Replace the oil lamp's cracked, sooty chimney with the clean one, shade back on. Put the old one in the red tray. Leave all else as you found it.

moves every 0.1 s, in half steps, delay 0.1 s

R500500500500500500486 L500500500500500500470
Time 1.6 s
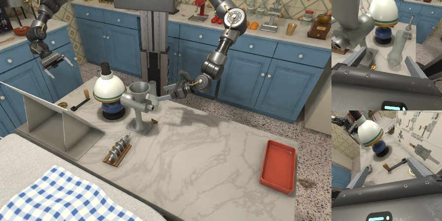C541 R361653509573540444433524430110e326585600 L497658467410540518525514596110e582579498

R506492498501500502500 L500492500502498499500
R517482493502502504500 L498478501501494497500
R533462486503502507500 L497452503501486493500
R551442481504504509500 L495426504504478490500
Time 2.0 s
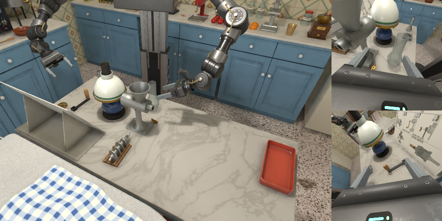C541 R364649507571542444432523431096e325584601 L496653467410542514521513597080e586575498

R564426476503504514500 L492406506508474488500
R570422475506504515500 L488400507507470486500
R570420471506504515500 L481396506507470486500
R570422471506504515500 L477398507507470486500
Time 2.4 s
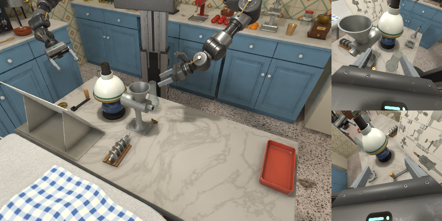C541 R376636503565550444428519433096e323579602 L495636468413549500504508600080e595566501

R570422471504504516500 L468402507507470486500
R568422472504506516500 L463406509507468486500e497448488
R568422472506506515500 L456412509507468486500e483442475
R570422471506504515500 L454416508507468486500e466444464
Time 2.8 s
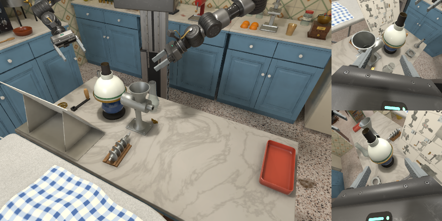C541 R390620497557559443424513437096e323578594 L488616470420558484482503598080e599555502

R573424468506504515500 L453422506507470486500e454440456
R573426468506504515500 L454424504506474489500e442434453
R576428469506504515500 L454426504507478491500e429424454
R578428470506504515500e543430352 L452424505507478491500e415408457
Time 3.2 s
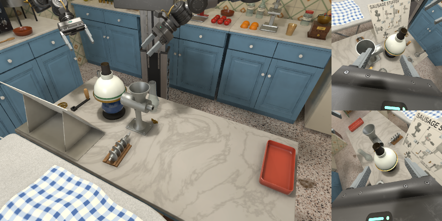C541 R405604491549567444420508440096e327576572 L479600471430566472463501593080e590542494

R578430470506506515500e547392357 L458432504505480491500e417410467
R572432470506506515500e551368373 L471452503503484492500e435432479
R561442475505504513500e550380401 L484472502503490497500
R545458484504502509500e541406438
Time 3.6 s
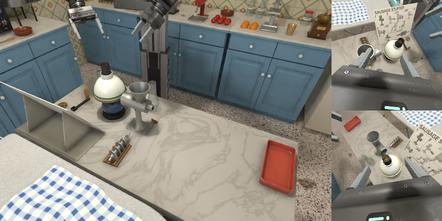C541 R420591484540573445418502443096e337558543 L471588472438570465452501588080e576526487

R527478491e523444471
Re509476490
R500498500
hold
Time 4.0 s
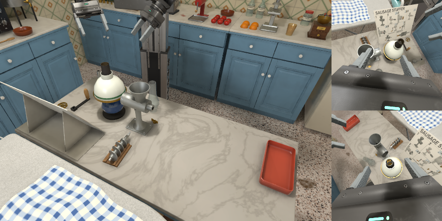C541 R425587483537575446418500443096e342544535 L471588472438570465451500587080e574524487

R498498501500500500500
hold
L503500501
hold
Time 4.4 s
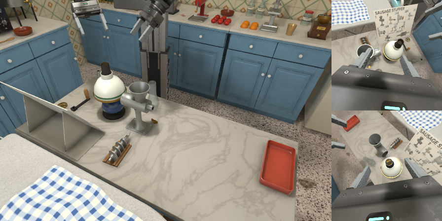C541 R425586483537575446418500443096e342544535 L471587472438570465451500587080e574524487

hold
hold
L496498502
hold
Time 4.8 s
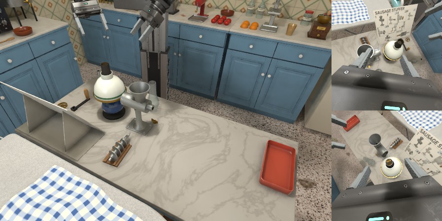C541 R425586483537575446418500443096e342544535 L470587472438570465451500587080e574524487

hold
hold
R500504500 L501504502
R500514500e502516499 L500514500e497512499
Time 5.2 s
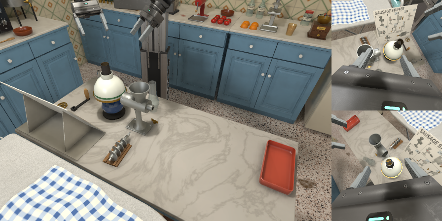C541 R425586483537575446418500443096e342544535 L470587472438570465451500587080e573524486

R500528500e502530499 L500530500e497526499
R500542500e500542500 L500542500e497540499
R500550500e500548500 L500550500e499548498
R500546500e500544500 L500544500e500544500
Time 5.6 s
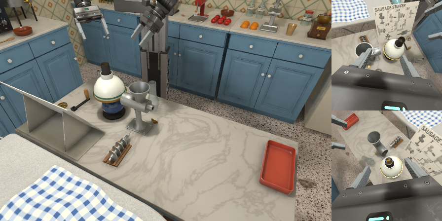C541 R425593483537575446418500443096e342550535 L470594472438570465451500587080e573529486

R500542500e500542500 L500540500e500542500
R501542502e500542500 L500540500e500542500
R501538502e500540500 L500538500e500540500
R500538500e500538500 L500540500e500540500
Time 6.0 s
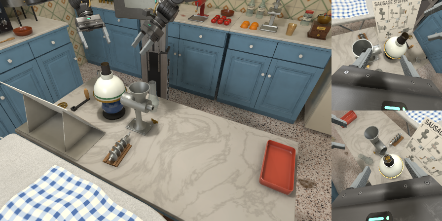C541 R425602483537575446418500443096e342559535 L470603472438570465451500587080e573538486

R500540500e500540500 L500540500e500540500
R500542500e500540500 L502542499e500540500
R500536500e500536500 L500536500e500536500
R500534500e500534500 L501534502e498536501
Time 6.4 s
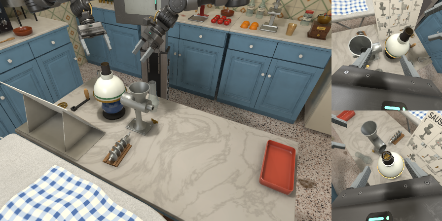C541 R425612483537575446418500443096e342569535 L470612472438570465451500587080e573548486

R500538500e500540500 L501538502e498540501
R500542500e500544500 L500542500e498542501
R500534500e502538499 L500534500e498536501
R500520500e501522497 L500520500e498524501
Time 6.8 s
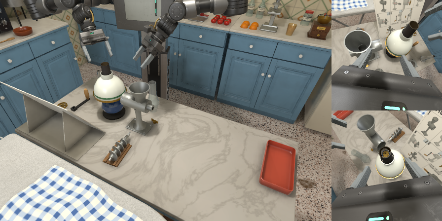C541 R425619483537575446418500443096e342575535 L470620472438570465451500587080e573554486

hold
hold
hold
hold
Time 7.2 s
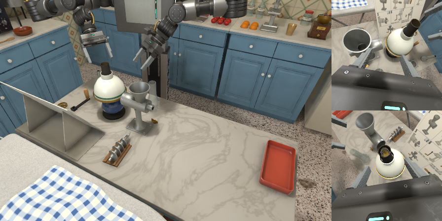C541 R425620483537575446418500443096e342578535 L470621472438570465451500587080e573557486

hold
R504510494
R510520487e504502494
R517538473e513508488
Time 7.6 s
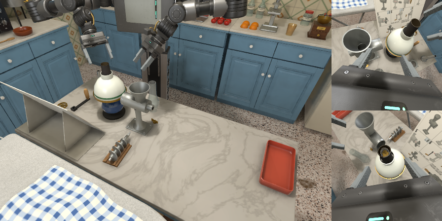C541 R426622482537575446418500443096e343579534 L470621472438570465451500587080e573557486

R523552462
R527556461
R525550466
R517538473
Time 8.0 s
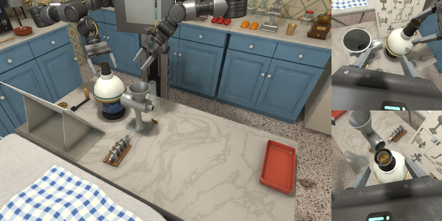C541 R430631475537576446418500443096e346583531 L471621472438570465451500587080e573557487

R511526485
R504512494
hold
hold
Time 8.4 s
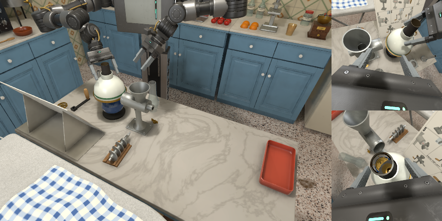C541 R432636472537575446418500443096e349588529 L470621472438570465451500587080e573557486

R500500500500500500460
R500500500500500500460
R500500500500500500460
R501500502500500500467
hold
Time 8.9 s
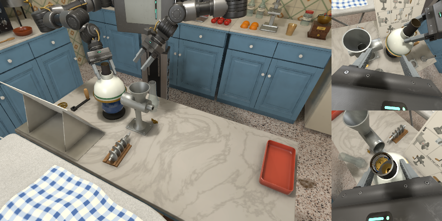C541 R432636472537575446418500443063e349588529 L470621472438570465451500587080e573557487

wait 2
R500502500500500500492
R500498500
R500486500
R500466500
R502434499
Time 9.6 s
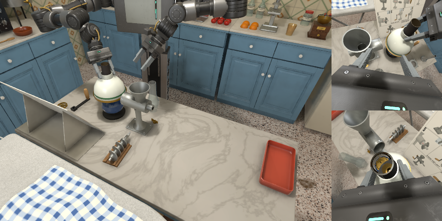C541 R432634472537576446418500443058e349586529 L470621472438570465451500587080e573557486

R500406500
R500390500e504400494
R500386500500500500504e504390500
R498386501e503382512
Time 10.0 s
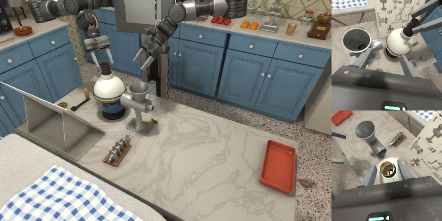C541 R432618472537575445417500443054e350574528 L470621472438570465451500587080e573557486

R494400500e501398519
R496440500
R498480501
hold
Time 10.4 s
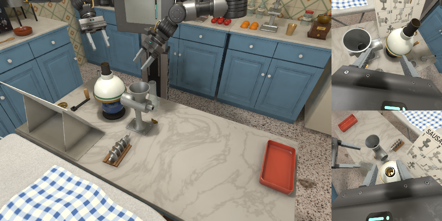C541 R432599472537575445417500443052e350555530 L471621473438570465451500587080e573557486

hold
R500516500500500500540
R501532502500500500540
R501552502500500500540
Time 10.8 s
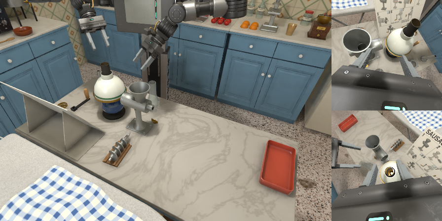C541 R432600472537575446418500443052e350555530 L470621472438570465451500587080e573557486

R499562498500500500530
R501572497
R502572499
R503570501
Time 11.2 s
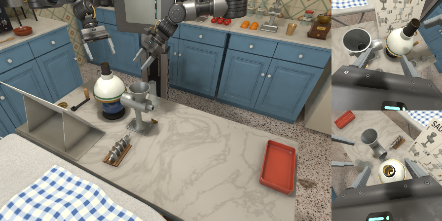C541 R432614471537575446418500443096e349567529 L470621472438570465451500587080e573557486

R501568502
R501570502
R501568502
R502560499
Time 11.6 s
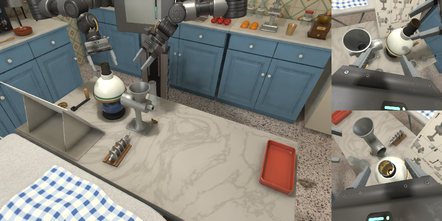C541 R432626472537575446418500443096e349575529 L471621472438570465451500587080e573557486

R502544499
R500524500e499512503
hold
hold
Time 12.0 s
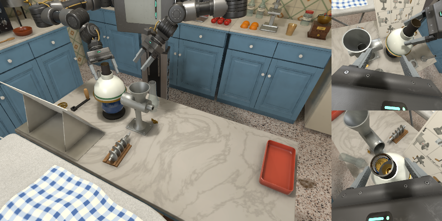C541 R432636471537575446418500443096e348582529 L470621472438570465451500587080e573557486

hold
hold
R500498500500500500460
R500498500500500500460
R501500502500500500460
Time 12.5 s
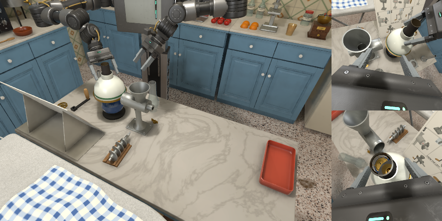C541 R432636471537575446418500443085e348582529 L470621472438570465451500587080e573557486

R501500502500500500471
hold
hold
R499492498
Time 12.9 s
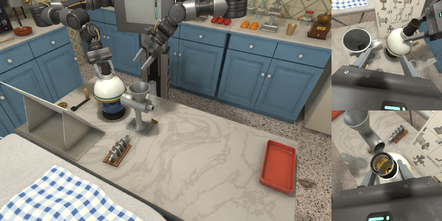C541 R432636472537575446418500443058e348582529 L470621472438570465451500587080e573557486

R499478498
R500450500
R503420501
R501396502
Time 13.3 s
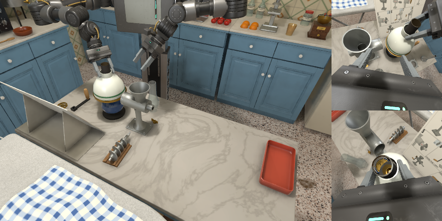C541 R432632471537576446418500443057e348578529 L470621472438570465451500587080e573557486

R501384502
R498382501
R496382500
R487390501e499424520
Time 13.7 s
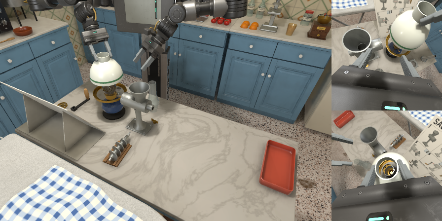C541 R432610472537576446418500443057e350562529 L470621472438570465451500587080e573557486

R476400504498502501500e492432527
R455424506497506499500e477438544 L491498504
R434458508499508498500e459464554 L474496506
R411484509500508500500e446492559 L448494511499502503500
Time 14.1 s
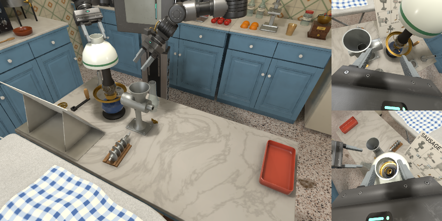C541 R426589472536575445416500446057e346547538 L470621473438570465451500587080e571557486

R392492510500510500500e440510564 L418490516497502503500
R383494509500512500500e440512570 L398488520497502503500
R383492511500512500500 L391484523497502503500
R401492513500510500500 L408486523497502503500
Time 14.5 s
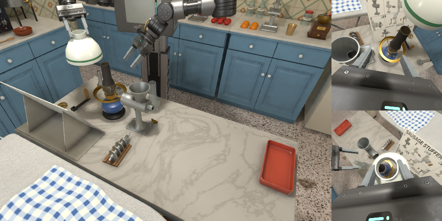C541 R404587474532575443412500452057e334549551 L453619476436568465452500588080e552554481

R433492510498506501500 L436490518
R465494504498504501500 L467494509499500503500
L490498502
R502498499
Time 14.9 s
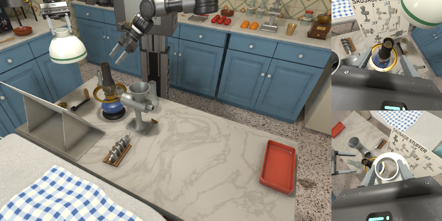C541 R391586476530575441411500455057e330551557 L440617479435567465453501588080e542553480

L502500499
hold
hold
hold
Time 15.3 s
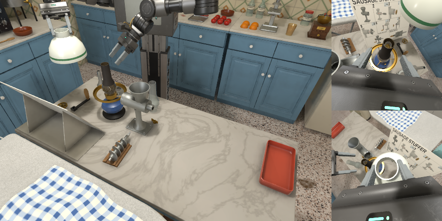C541 R392586475529575441410500455057e330551557 L441617478435567465453500588080e542553480

hold
L504500500
R501496502
hold
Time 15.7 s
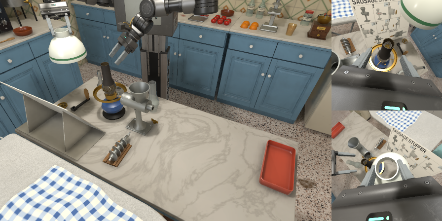C541 R391586475529575441410500455057e330551557 L441617478435567465453500588080e542553480

hold
hold
L494506496
L484516492
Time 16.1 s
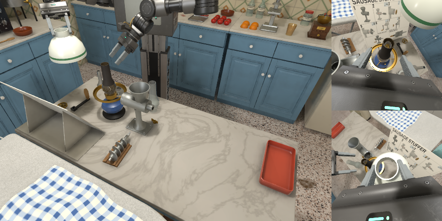C541 R391586476529575441410500455057e330551557 L441617479435567465453500588080e542553480

L467532483
L454544478
L453548476e465542493
L459542478e468536496
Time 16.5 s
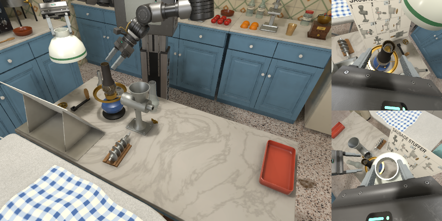C541 R391586476529575441410500456057e330551557 L433625475435567465453500588080e535561478

L470530484e475528497
L481520491e482518499
L491508495
hold
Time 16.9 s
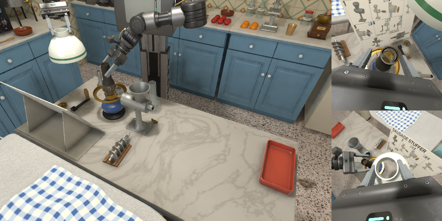C541 R391586475529575441410500455057e330551557 L428630472435567465453500588080e531565478

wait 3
L501498502500500500460
L501500502500500500460
L501500502500500500460
hold
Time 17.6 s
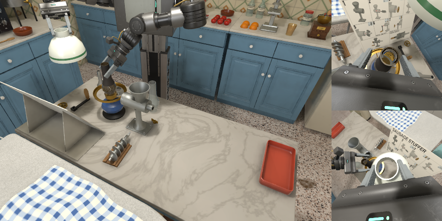C541 R391586476529575441410500455057e330551557 L427631472435567465453500588073e531565478

L500498500500500500467
hold
hold
hold
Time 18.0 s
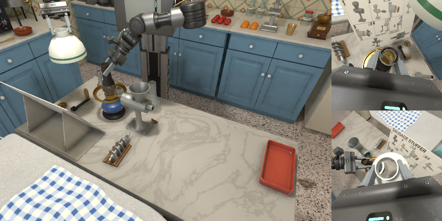C541 R391586476529575441410500455057e330551557 L427631472435567465453500588039e531565478

L501492502500500500492
L501478502
L503454501
R501498502 L504432500
L515424500
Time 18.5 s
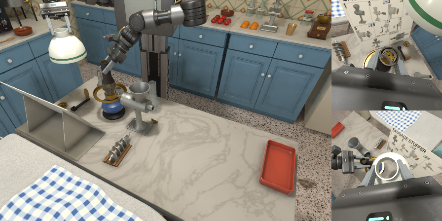C541 R391586475529575441410500455057e330551557 L427626472435567465453500588039e531562479

L533434502500496500500
L560452499500492500500
L585468497500486500500e569462510
L604474496500482500500e580462515
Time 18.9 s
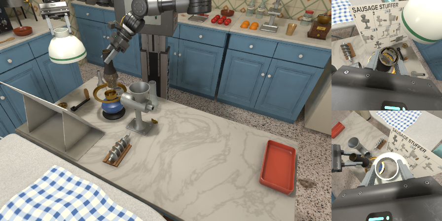C541 R391586476529575441410500455057e330551557 L434613472436567463451500587039e537552480

L615476496500480500500e587468518
L615478496500482500500e593474522
L615480496500482500500e593480527
L617482491500482500500e601482534
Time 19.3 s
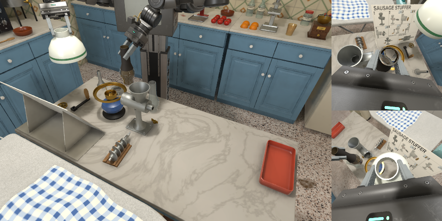C541 R391586475529575441410500455057e330551557 L456609470440567455440500580039e555545484

L615486485500482500500
L615490479500482500500
L614494472500482500500
L616498465500482500500
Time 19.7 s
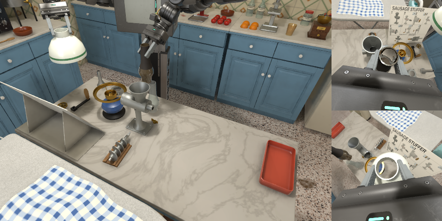C541 R391586476529575441410500455057e330551557 L479606468446567448430500572039e575544491

L614502462500480500500e593526552
L610506457500478500500e582526553
L608508451499476498500
L607512449499476498500
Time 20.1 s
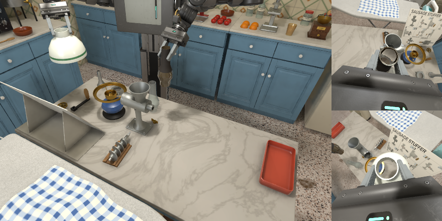C541 R392586475529575441410500455057e330551557 L503606460454567441421500561039e595550502

L605514446500478500500
L602516443500478500500
L600518439500478500500
L599520440500478500500e534526536
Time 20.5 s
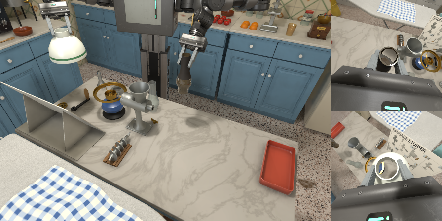C541 R391586476529575441410500455057e329551557 L527609447466567434411500546039e610560513

L599520440500480500500e529520533
L600520439500478500500
L600520439500478500500
L599522442499478498500
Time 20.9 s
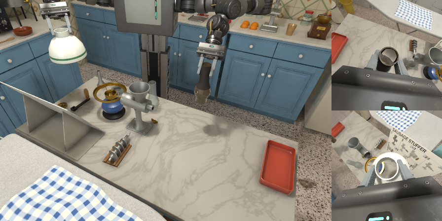C541 R391586476529575441410500455057e330551557 L547614434476567430405499533039e615564519

L600522444497478499500
L599524446498478501500
L601522445500480500500
L601522445500480500500e499504498
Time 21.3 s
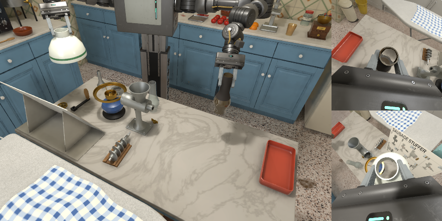C541 R391586475529575441410500455057e330551557 L568619422486567427402500518039e617568521

L602524447500482500500e497504493
L600524448497482499500e494504492
L600526450499482498500
L601526452500480500500
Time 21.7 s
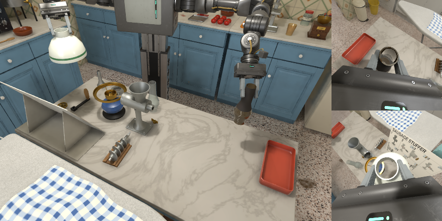C541 R391587476529575441410500455057e330551557 L589625411496567426400500505039e615569519

L602526454500480500500
L602526454498480501500
L602526454498480501500
L595528457500478500500
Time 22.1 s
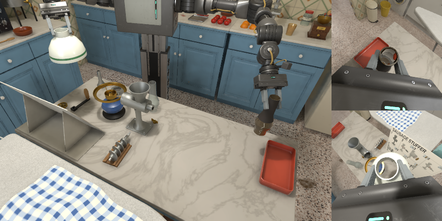C541 R391586475529575441410500455057e330551557 L608630403505567426400500493039e612571515

L584530461499478498500
L569540467499482498500
L558554472500490500500
L541560479
